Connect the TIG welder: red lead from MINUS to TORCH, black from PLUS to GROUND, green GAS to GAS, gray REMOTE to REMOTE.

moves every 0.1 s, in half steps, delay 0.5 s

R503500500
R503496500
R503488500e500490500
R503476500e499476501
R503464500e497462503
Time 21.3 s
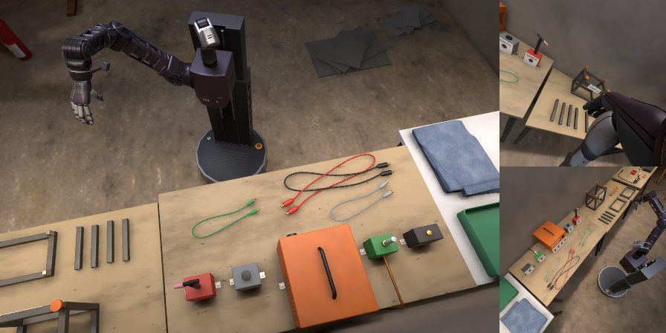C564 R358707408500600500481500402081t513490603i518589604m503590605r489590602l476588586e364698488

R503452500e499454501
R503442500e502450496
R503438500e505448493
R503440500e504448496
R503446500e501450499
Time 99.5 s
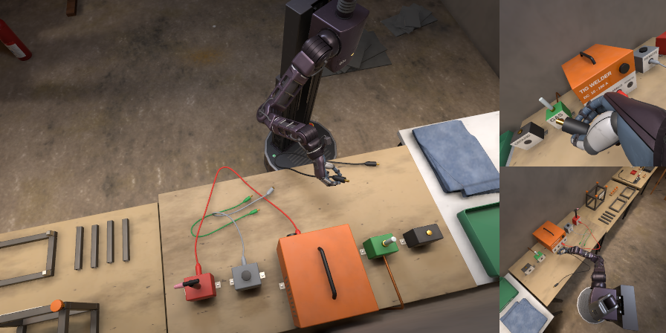C564 R568761362585544470454531417016t512526604i521556605m506554605r492536547l482535542e512769446

R479620444548534503500e499450421
R488604433538534501500e532462418
R500578431523530501500e559482428
R509554438511522501500e567492443
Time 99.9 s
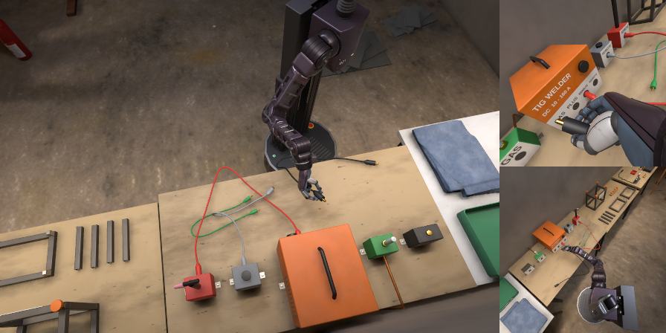C564 R555777353573550454433543440016t512526604i521556605m505554605r492536547l482535542e516773448

R512530460503514500500
R508512482
hold
R501498501t502516495i498491498m500492497
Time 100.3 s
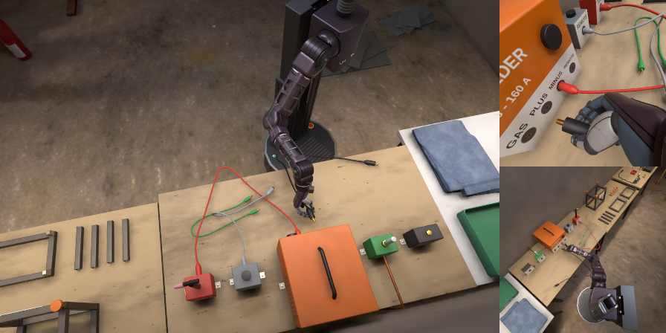C564 R551801340562564455422556473016t512526604i521556605m505554605r492536547l482535542e521765431

hold
hold
Rm499491496
hold
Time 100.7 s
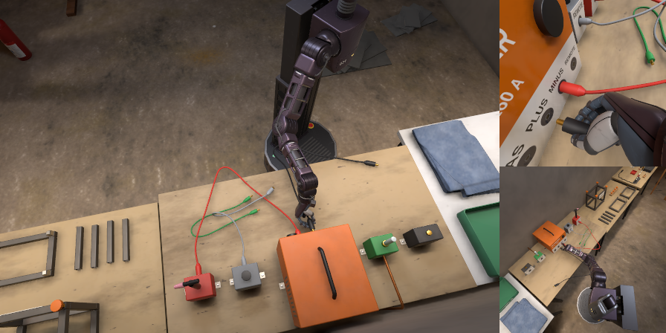C564 R552805334559565452421557479016t512526604i521556605m505554605r492536547l482535542e527764427

hold
hold
hold
R503498492501504501500
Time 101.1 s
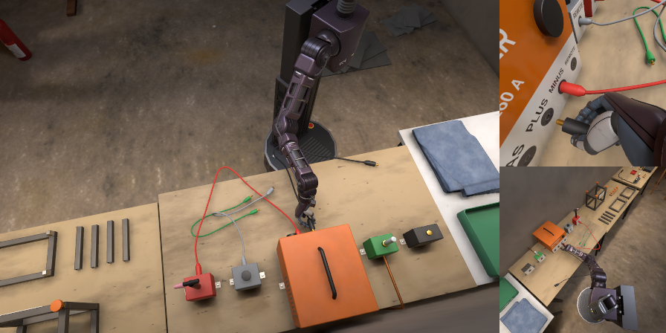C564 R552805334559565452421557478017t512526604i520556606m506554606r492536547l482535542e527765427

R507496483504508502500
R507496478
R507496481
R505498482500502500500
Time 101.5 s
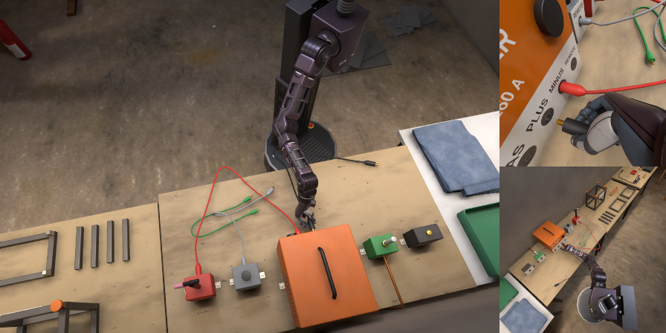C564 R552805334559565452421557478016t512526604i520556606m505554605r492536547l482535542e527765427

R505498485
hold
hold
hold
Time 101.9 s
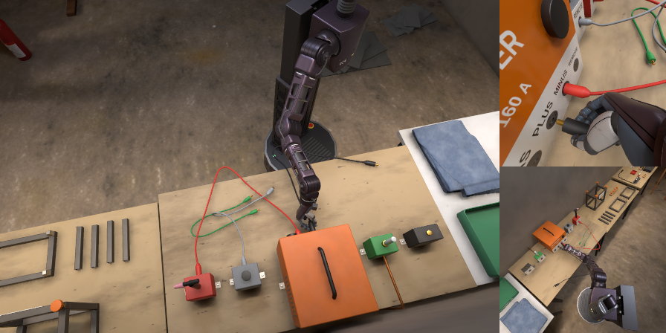C564 R553805331557566451419557482016t512526604i520556606m505554605r492536547l482535542e530763424

R500498500
R503498495t504525490i498486496m500487495r500500501l500500501
R506496489t505534483i498482493m500483491
R508496485t506538479i497479492m499480490
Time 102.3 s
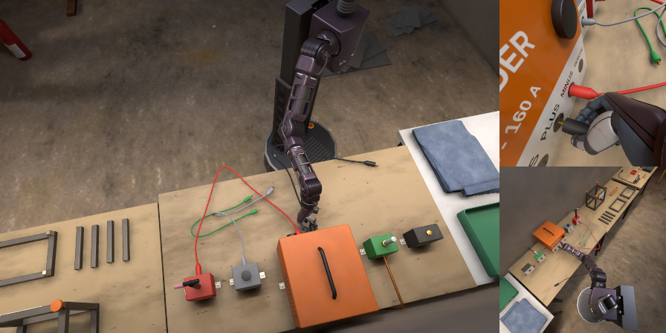C564 R553805328557566451419557483016t512526604i520556606m505554605r492536547l482535542e533762421

R511496485t508541475i497477490m498478488
R512496487t509544471i496475489m496476487r500500499
R514492485t509544471
R514494482m498476486
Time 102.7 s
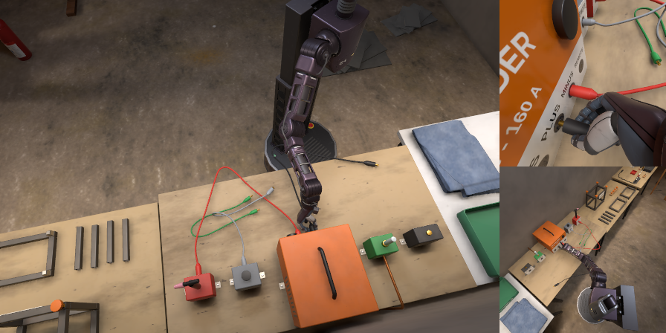C564 R553805328557566451419557483016t511526604i520555606m505554606r492536547l482535543e534762421

R517492480m498475486
R520492480
R518492484
R518492484
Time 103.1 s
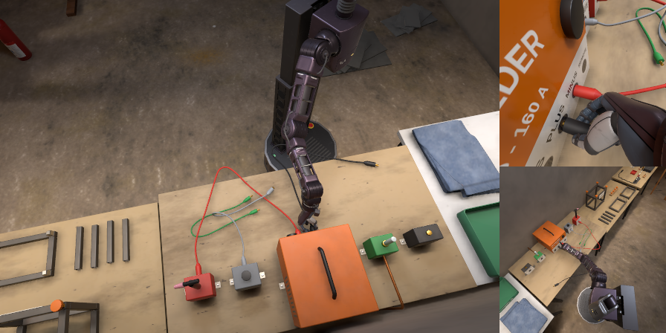C564 R554805326556567451419556484014t510527604i520555605m506554605r492536547l482535543e536760419

hold
hold
R512496489497498500500
R507498493
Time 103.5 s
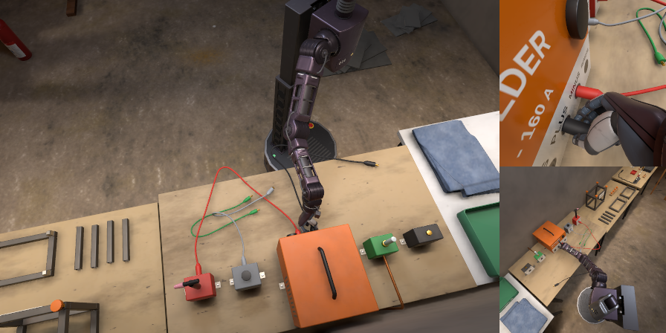C564 R554805325556567451419556485014t510527604i523555605m505553605r492536547l482535543e538759417

R504500499499500499500
R501500501500500500500t510544472
R501500501t507535482i494481493m499482491r500500501l500499501
Rt504513495i496493497m499495497r500499505l501498504
Rt502495500i499503500m499505500r500497506l500499504
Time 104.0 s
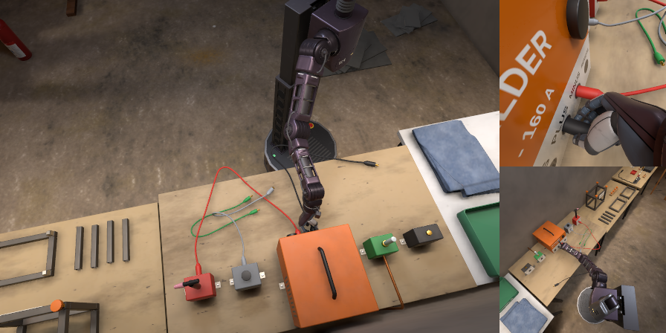C564 R554805325555567451419556485014t510527604i523555605m505553605r492536547l482535543e539759417

Rt502493500i499504500m498506500r500499507l500499504
Rt503492501i499504500m499506500
Ri498503500l500500503
Rt500498500i499501500m500501500r500500501l500500503
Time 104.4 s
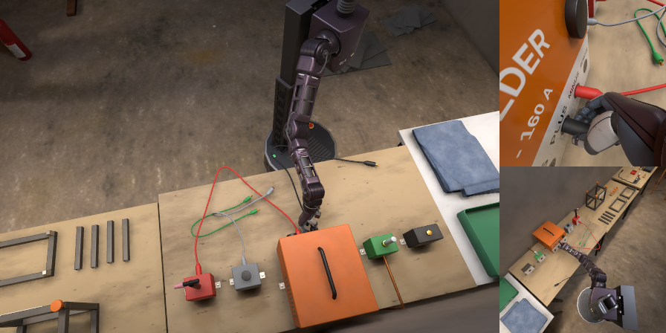C564 R554805325555568451418556486015t510526604i522555605m507553605r492536547l482535544e538759417

R500500503t500498500i500502500m500502500l500500504
R497498505l500500504
R494490508m500501500
R483474517
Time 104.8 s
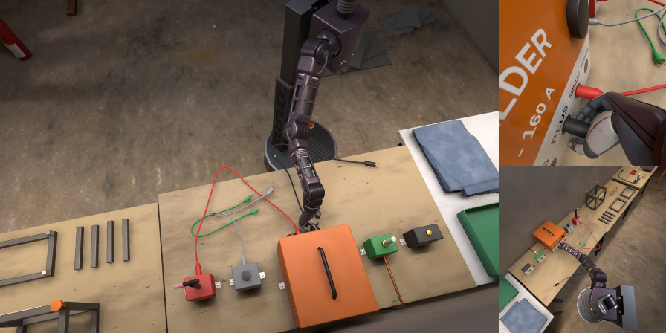C564 R554805325555568451419556485027t513520604i520559605m505560605r492534555l482533548e538759417

R476458527499498499500
R465440542497488500500l500500499
R461434556496476501500e400486541
R462452571493456501500l500500498e381476555
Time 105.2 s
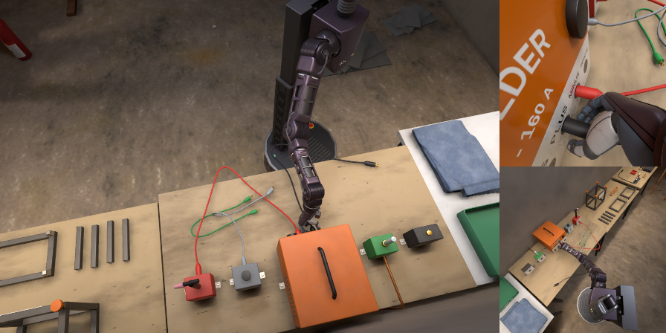C564 R554805325555568451418556486032t513517605i520561605m505562605r492534555l482533552e538759417

R468474582492442500500t500502500i500499500m500499500l500500498e384476568
R471490588490432498500t500501500
R471494590487430498500
R471494593486430499500
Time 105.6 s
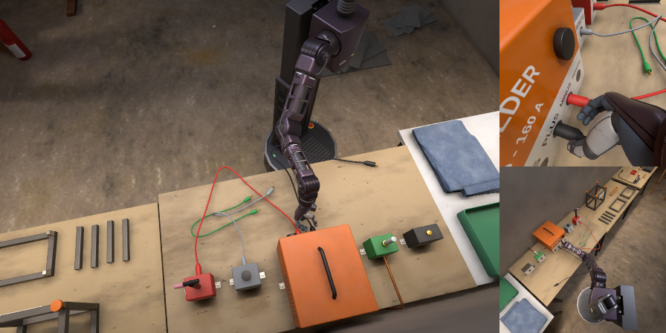C564 R548795332558567454419556480032t513517605i520562605m505562605r492534555l482533552e525760423

R469496597484432503500
R467498604478436509500
R465500614469440514500
R463504624459452520500
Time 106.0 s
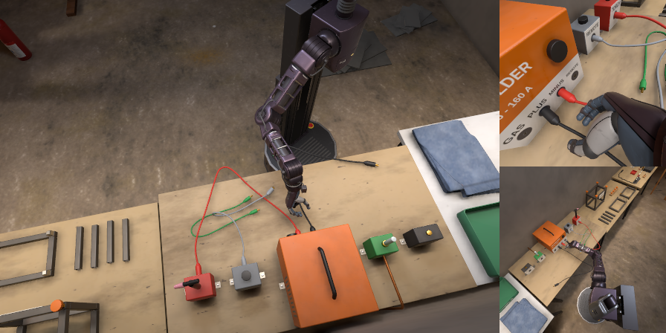C564 R543792346571565472431554451030t513518605i520561605m505561605r492534555l482533550e509757433

R464504628448466522500
R466508624442480519500
R469510619440486514500
R473510599447490507500e533510648
